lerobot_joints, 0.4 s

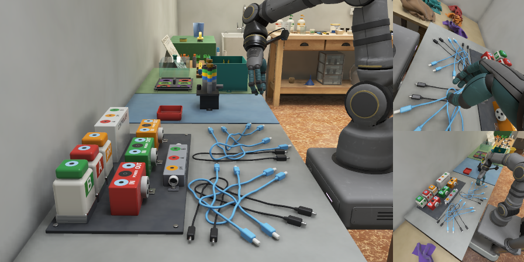R joints 44 5 -2 106 28 93 -109, 301 -147 184, -23 5 -97, 44 90 -5, 21, tips 13 24 103, 18 56 105, 3 59 105. Torso joints 519. Base. Camera 476 863 415, 0 -94 -33, -100 0 0
{"j1.pos": 44.4, "j2.pos": 4.9, "j3.pos": -1.5, "j4.pos": 105.8, "j5.pos": 27.7, "j6.pos": 93.1, "j7.pos": -109.3, "grip.pos": 26, "thumb_x.pos": 13.2, "thumb_y.pos": 24.1, "thumb_z.pos": 103.3, "index_x.pos": 17.7, "index_y.pos": 56.4, "index_z.pos": 104.7, "middle_x.pos": 3.5, "middle_y.pos": 59.2, "middle_z.pos": 104.6, "t1.pos": 518.6, "forward.pos": 0.0, "left.pos": 0.0, "turn_left.pos": 0.0}

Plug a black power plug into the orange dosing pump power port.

{"j1.pos": 41.3, "j2.pos": 15.9, "j3.pos": 1.3, "j4.pos": 117.3, "j5.pos": 18.2, "j6.pos": 83.8, "j7.pos": -129.5, "grip.pos": 36, "thumb_x.pos": 13.1, "thumb_y.pos": 18.6, "thumb_z.pos": 104.7, "index_x.pos": 17.7, "index_y.pos": 60.2, "index_z.pos": 105.1, "middle_x.pos": 3.5, "middle_y.pos": 60.4, "middle_z.pos": 105.4, "t1.pos": 518.6, "forward.pos": 0.0, "left.pos": 0.0, "turn_left.pos": 0.0}
